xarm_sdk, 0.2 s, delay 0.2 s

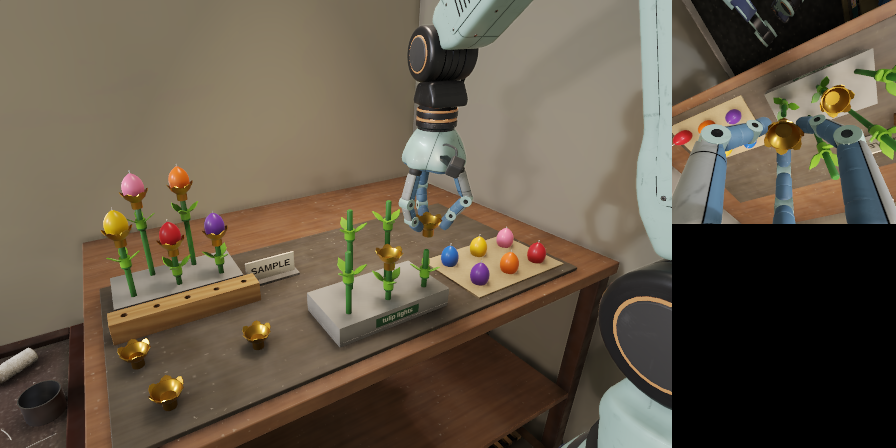R 305 -179 173, 0 -1 -100, 97 25 0, 33, tips 0 -24 146, 21 12 146, -21 12 146. Base. Camera 31 407 452, 57 -71 -41, -79 -62 -2
arm.set_servo_cartesian([305.4, -178.8, 173.3, 179.9, 0.4, 104.2])
arm.set_gripper_position(196)
arm.move_thumb(0.0, -24.4, 145.6)
arm.move_index(21.2, 11.8, 145.9)
arm.move_middle(-21.3, 12.1, 145.8)
base.move(0.0, 0.0, 0.0)

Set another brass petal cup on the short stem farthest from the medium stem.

arm.set_servo_cartesian([305.4, -178.8, 160.7, 179.9, 0.4, 104.2])
arm.set_gripper_position(108)
arm.move_thumb(0.0, -18.8, 143.3)
arm.move_index(12.6, 7.0, 142.4)
arm.move_middle(-12.8, 7.3, 142.4)
base.move(-0.1, 0.0, 0.0)
